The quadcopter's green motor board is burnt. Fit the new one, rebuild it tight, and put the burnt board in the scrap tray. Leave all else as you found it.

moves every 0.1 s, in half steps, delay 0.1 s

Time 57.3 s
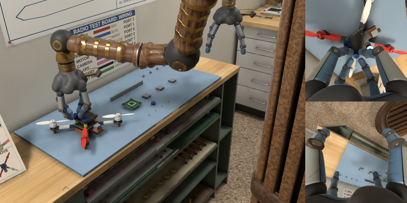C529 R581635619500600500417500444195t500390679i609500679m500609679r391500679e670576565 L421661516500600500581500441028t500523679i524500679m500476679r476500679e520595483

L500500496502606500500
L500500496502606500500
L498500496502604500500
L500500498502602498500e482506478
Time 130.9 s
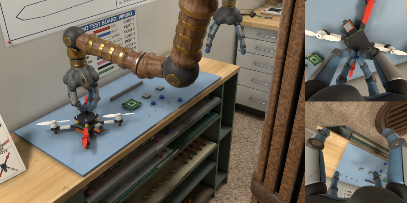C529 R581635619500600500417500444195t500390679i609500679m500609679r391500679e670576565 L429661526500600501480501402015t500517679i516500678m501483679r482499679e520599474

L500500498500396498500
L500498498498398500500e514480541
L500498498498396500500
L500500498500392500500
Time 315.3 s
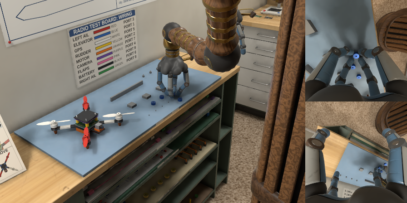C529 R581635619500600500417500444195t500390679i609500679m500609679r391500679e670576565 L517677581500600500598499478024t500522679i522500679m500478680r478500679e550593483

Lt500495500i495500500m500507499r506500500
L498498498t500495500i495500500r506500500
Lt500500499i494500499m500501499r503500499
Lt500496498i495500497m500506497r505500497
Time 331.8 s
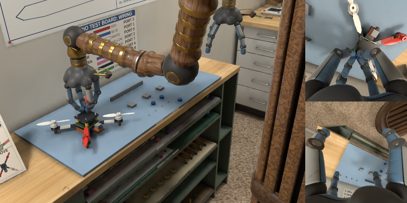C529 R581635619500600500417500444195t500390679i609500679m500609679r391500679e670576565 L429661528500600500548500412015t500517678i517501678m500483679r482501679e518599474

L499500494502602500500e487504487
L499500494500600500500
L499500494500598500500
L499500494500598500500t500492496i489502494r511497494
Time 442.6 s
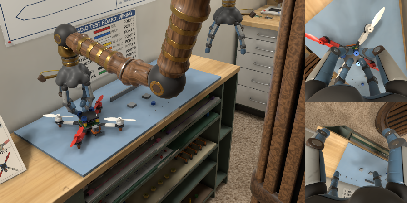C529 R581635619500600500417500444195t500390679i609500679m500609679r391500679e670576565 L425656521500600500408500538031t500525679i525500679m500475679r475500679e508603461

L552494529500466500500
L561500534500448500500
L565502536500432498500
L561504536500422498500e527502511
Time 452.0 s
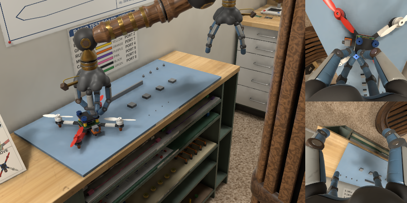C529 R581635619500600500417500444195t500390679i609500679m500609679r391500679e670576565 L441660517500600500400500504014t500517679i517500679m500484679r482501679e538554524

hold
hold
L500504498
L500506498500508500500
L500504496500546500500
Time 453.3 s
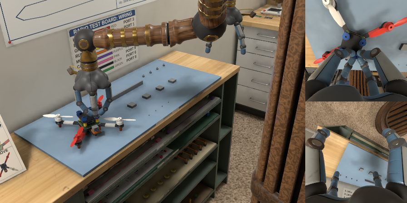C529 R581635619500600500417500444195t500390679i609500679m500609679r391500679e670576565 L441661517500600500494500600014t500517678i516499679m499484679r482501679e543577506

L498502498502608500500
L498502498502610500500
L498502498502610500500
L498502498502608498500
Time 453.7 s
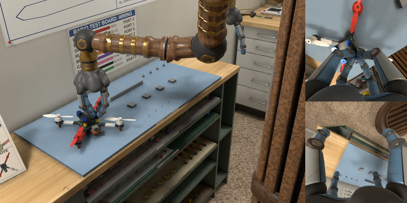C529 R581635619500600500417500444195t500390679i609500679m500609679r391500679e670576565 L441661517500600500569500572014t500517678i516499679m499484679r482501679e542589492

L498502498502608498500i490502495m502512494r512498494
L498502498502610500500
L498500498502610500500
L498502498502608498500
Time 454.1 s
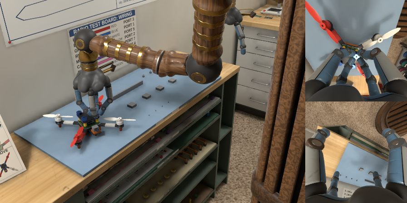C529 R581635619500600500417500444195t500390679i609500679m500609679r391500679e670576565 L441661518500600500600500498014t500518679i516500679m500484679r482501679e536599476

L498502498502608498500e468518457
L500500498502610500500
L500502498502610500500
L500502498502606500500e480506476
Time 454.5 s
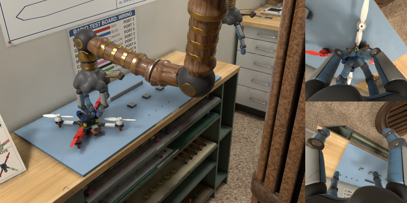C529 R581635619500600500417500444195t500390679i609500679m500609679r391500679e670576565 L441661518500600500566500425014t500518679i516500679m500484679r482500679e529604464

L500502498502604498500
L500502498500602500500
L500502498502600500500
L500502496502600500500
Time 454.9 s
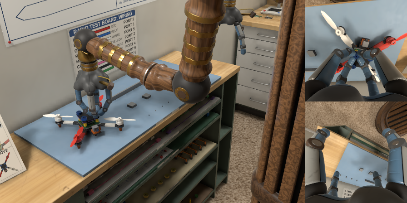C529 R581635619500600500417500444195t500390679i609500679m500609679r391500679e670576565 L441661518500600500494500400014t500518679i516500679m500484679r483500679e525606458

L500500496502598500500
L500502496500598500500e494500497
L500502496500598500500
L500500496502598500500i489500494m500512494r512500494
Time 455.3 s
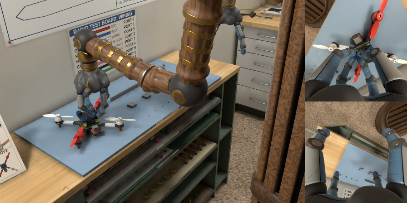C529 R581635619500600500417500444195t500390679i609500679m500609679r391500679e670576565 L441661517500600500427500431014t500518678i516500679m500484679r483500679e523607454

L500502496502598500500
L500502496500598500500
L500500496500596500500
L500502496502592500500t500492496i491501495m500510495r510499495
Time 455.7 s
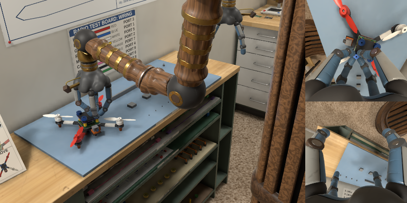C529 R581635619500600500417500444195t500390679i609500679m500609679r391500679e670576565 L441661517500600500400500499014t500518678i516500679m500484679r482501679e521607452

L500500496502566500500t500497498i496500498m500504498r504500498
L500498496500530500500t500501500i501500500m500499500r499500500
L500500498500508500500t500501500i501500500
L500500498t500501500i502500500m500498500r499499500
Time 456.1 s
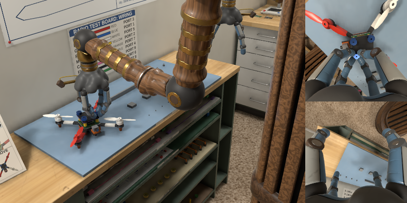C529 R581635619500600500417500444195t500390679i609500679m500609679r391500679e670576565 L441661517500600500408500538017t500519679i518500679m499482679r481501679e520607451

Lt500502500i502500500m500498500r498499500
Lt500504500i505500500m500495500r495499500
Lt500505500i505500500m501494500
Lt500502500r497500500
L500498498500488500500
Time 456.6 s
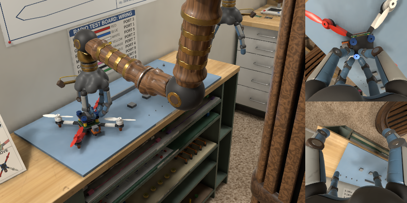C529 R581635619500600500417500444195t500390679i609500679m500609679r391500679e670576565 L441661517500600500408500538027t500524679i522500679m500478679r477500679e520607451

L500498498500450500500m500499500e505498514
L498500498500416500500
L500500498500404500500
L500500496500402500500
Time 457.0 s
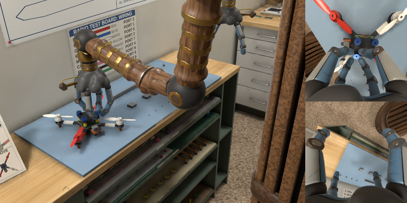C529 R581635619500600500417500444195t500390679i609500679m500609679r391500679e670576565 L441661517500600500400500504028t500524679i524500679m500476679r476500679e521607452

L498498496500402500500e506496519
L498498498500402498500
L500500500500402498500
L500500498500402500500
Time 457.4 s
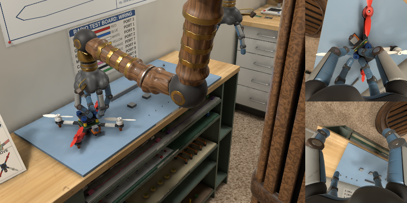C529 R581635619500600500417500444195t500390679i609500679m500609679r391500679e670576565 L441661517500600501430501428028t500524679i524500679m500476679r476500679e523607454

L500500496500402500500e510496521
L500498496500402500500
L500498498500400498500
L498500498500398498500
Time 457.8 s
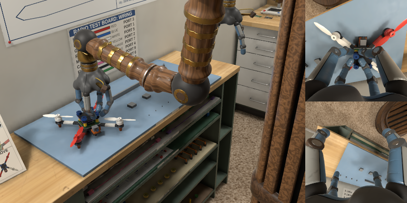C529 R581635619500600500417500444195t500390679i609500679m500609679r391500679e670576565 L441661517500600501489501401028t500524679i524500679m500476679r476500679e525606456

L500500498498398500500e515490534
L500500498498398500500
L500498500500398500500
L500498496500396500500e524484546
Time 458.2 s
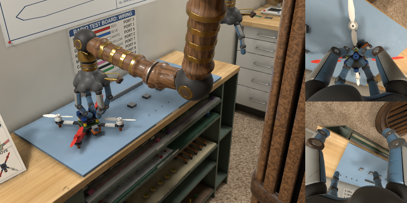C529 R581635619500600500417500444195t500390679i609500679m500609679r391500679e670576565 L441661517500600500569500428028t500524679i524500679m500476679r476500679e529604463

L500498498500394500500
L500500498500392500500
L500500496500392500500e528470567
L500498496498392500500
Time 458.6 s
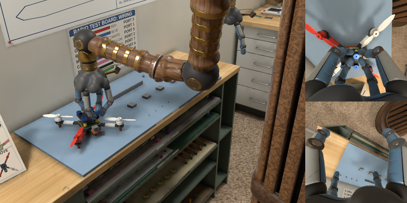C529 R581635619500600500417500444195t500390679i609500679m500609679r391500679e670576565 L441661517500600501600500491028t500524679i524500679m500476679r476500679e533601471

L500498498498392500500
L500498498498392500500
L500498498500392500500
L498498498500392500500
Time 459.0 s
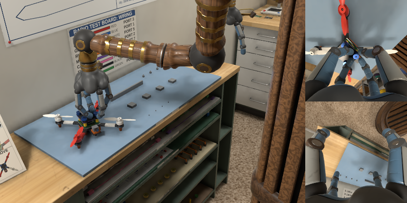C529 R581635619500600500417500444195t500390679i609500679m500609679r391500679e670576565 L441661517501600501574499567028t500524679i524500679m500476679r476500679e540593486

L498498498498392500500
L498498498498392500500
L498498498498392502500
L498496496498392502500
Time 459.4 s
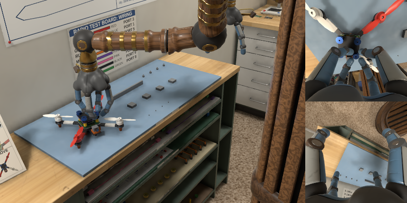C529 R581635619500600500417500444195t500390679i609500679m500609679r391500679e670576565 L441661517501600501491499600028t500524679i524500679m500476679r476500679e543578505

L498496498498392500500
L498498498498392500500
L496498498498392500500
L496498498498394500500
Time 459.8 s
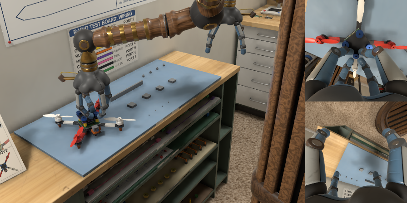C529 R581635619500600500417500444195t500390679i609500679m500609679r391500679e670576565 L441661517501600501420500560028t500524679i524500679m500476679r476500679e541564518

L496496498498400500500t500497500i497500500m500504500r503500500
L498496498498434502500t500495500i494500500m500506500r506500500
L498498496498474502500t500495500
L500498496500494500500t500495500i494500500m500506500r506500500
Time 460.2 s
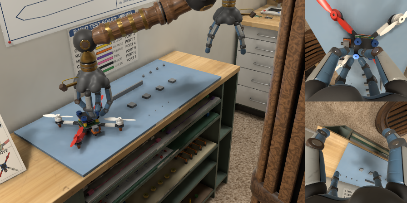C529 R581635619500600500417500444195t500390679i609500679m500609679r391500679e670576565 L441661517500600500400500505021t500520679i520500679m500480679r479500679e538555524

Li498500499m500506499r506500499
Lt500497498i495500497m500505497r505499497
Lt500494496i490500494m500509494r509499494
Lt500491494i486500492m500512492r512500492
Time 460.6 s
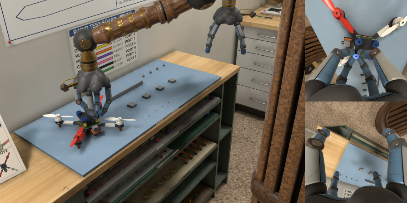C529 R581635619500600500417500444195t500390679i609500679m500609679r391500679e670576565 L441661517500600501400500504017t500519680i519500679m500482680r482500680e538555524

Li487500493
L498498498500508500500
L498498498500546500500
L500498498500586500500t500493496i488501494r511499494
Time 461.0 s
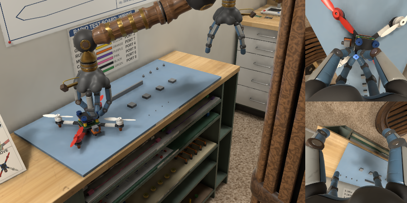C529 R581635619500600500417500444195t500390679i609500679m500609679r391500679e670576565 L441661517501600500401500511015t500517678i517499679m499483678r483501678e539558522

L500500498500604500500
L500500496502608500500
L500500496502608500500i489503494m503511494
L498500496502608500500e505566442
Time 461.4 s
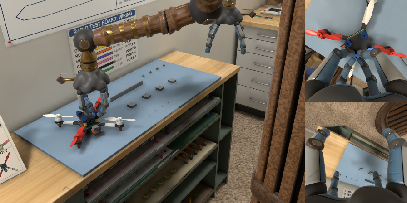C529 R581635619500600500417500444195t500390679i609500679m500609679r391500679e670576565 L441661517500600500430500571015t500517678i517498678m498483678r483502678e542567515

L498500498502608500500
L498500498502608500500
L498500496502608498500i489503494r511497494
L500500496502608498500
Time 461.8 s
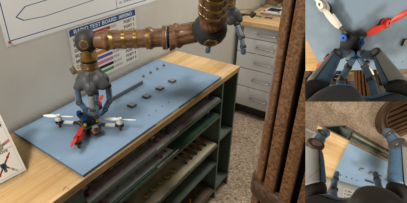C529 R581635619500600500417500444195t500390679i609500679m500609679r391500679e670576565 L441661518500600500504500600015t500517678i517499678m499483678r483502678e543581502

L500500496502608500500
L500498496502608500500
L500498496502608498500
L498500498502608498500
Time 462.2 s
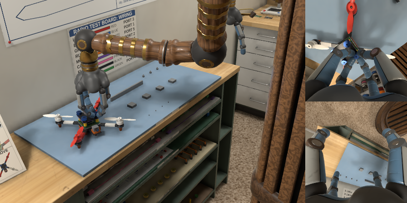C529 R581635619500600500417500444195t500390679i609500679m500609679r391500679e670576565 L441661517500600500583501556015t500517678i517499678m499483678r483501678e539596482

L498500498502608500500
L498498496502608500500i489504494m503511494r511497494
L498500496502608498500e466520451
L498500496502608498500
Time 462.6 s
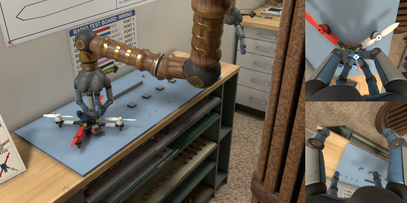C529 R581635619500600500417500444195t500390679i609500679m500609679r391500679e670576565 L441661517499600499599500487015t500517678i517499678m499483678r483501678e533602470

L498498498502606500500
L498498498502602500500
L500500496502602500500e481506484
L500500496502602500500
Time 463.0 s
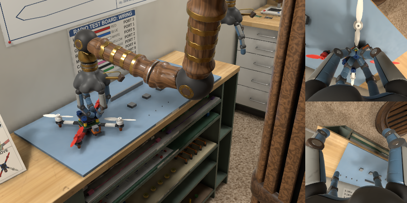C529 R581635619500600500417500444195t500390679i609500679m500609679r391500679e670576565 L441661517500600500551500414015t500517678i518501679m500483678r483500678e527605459

L500498496500602500500
L498500496500600500500i488501494m502510495r511499495
L498500496500598500500
L498498496502598500500
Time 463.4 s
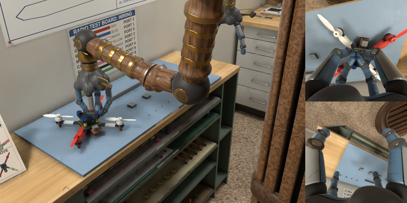C529 R581635619500600500417500444195t500390679i609500679m500609679r391500679e670576565 L441662517500600500486500401015t500517678i517501679m501483678r483500678e524606456

L498500496502598500500
L500500498500598500500e496500502
L500500498500598500500
L498500498502598500500
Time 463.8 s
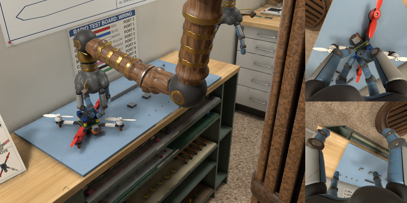C529 R581635619500600500417500444195t500390679i609500679m500609679r391500679e670576565 L441662517500600500422500437015t500517678i517500679m501483678r483500678e522607454

L498500496502598500500
L498500496502598502500
L498500496500596502500t500494497i490501494m501510495r509500495
L498498496500568500500t500498499i496500498m501504498r504500498
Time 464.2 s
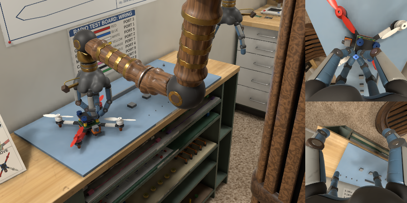C529 R581635619500600500417500444195t500390679i609500679m500609679r391500679e670576565 L441662517500600500401500516015t500517678i517500679m500483678r483500678e520607451

L498498498500530500500t500501500i501500500m500499500r499500500
L498498498502508500500t500501500
Lt500502500i502501500m501499500r499500500
L500498496500500500500t500503500i502501500m501498500r498500500
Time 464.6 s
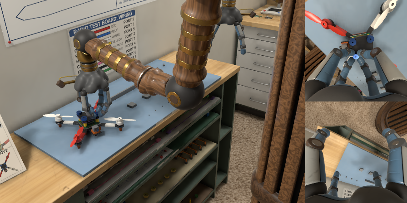C529 R581635619500600500417500444195t500390679i609500679m500609679r391500679e670576565 L441661517500600500408500538018t500518678i519500679m500481679r481500679e520607451

Lt500503500i504500500m500497500r497500500
Li503500500m500497499r497500499
L500500498500498500500t500501500i503500500r497500500
L500500498500466500500t500501500m500498500
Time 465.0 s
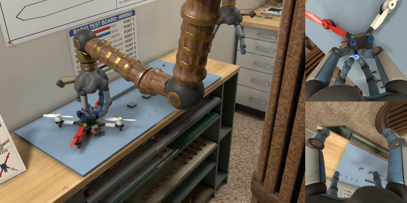C529 R581635619500600500417500444195t500390679i609500679m500609679r391500679e670576565 L441661517500600500408500538024t500521678i522500679m500478679r479500679e520607451

L500498498500426500500t500502500e507496515
L500498498500406500500t500502501r499500500
L500500498500402500500
L498500496500402500500
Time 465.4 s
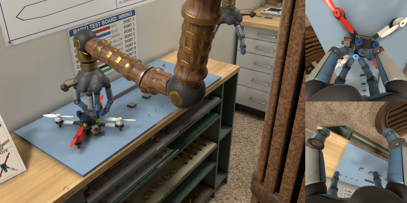C529 R581635619500600500417500444195t500390679i609500679m500609679r391500679e670576565 L441661518500600500400500493027t500523678i524500679m500477679r477500679e521607452

L500498498500402500500
L500498498500402498500e508496521
L500500498500402498500
L500500498500402500500
